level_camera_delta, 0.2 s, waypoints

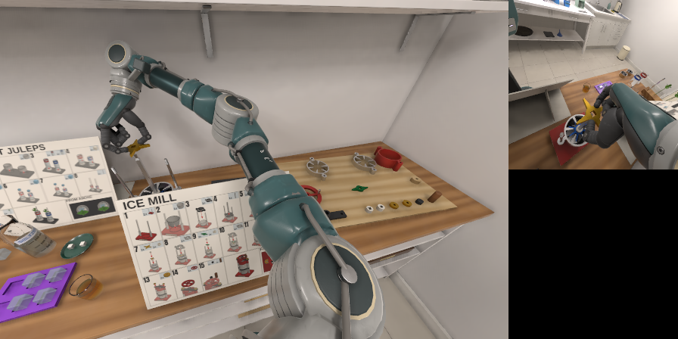R -322 257 384, 25 95 -16, -58 1 -81, 16, tips 17 26 106, 17 67 108, 6 45 62, -10 43 56, -22 42 51. Base. Head -60 40. Camera 566, 0 65 76, 100 0 0

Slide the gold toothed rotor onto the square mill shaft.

R498505498500497501485t500503498i501494498m500500500r500500500l500500500 B500500500
